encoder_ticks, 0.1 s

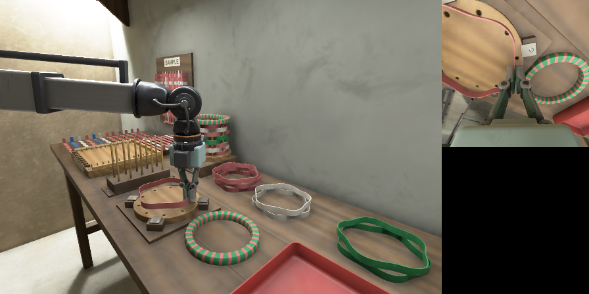R joints 38 86 151 151 0 -86 -74, 647 -468 54, 0 0 -100, 59 -81 0, 1. Torso joints 649. Base. Camera 364 -893 327, 65 71 -28, 74 -67 0
2482,3023,151,151,2049,1073,1205,1,649,0,0,2048

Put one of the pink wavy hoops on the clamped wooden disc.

2483,3014,151,151,2049,1082,1200,0,649,0,0,2048
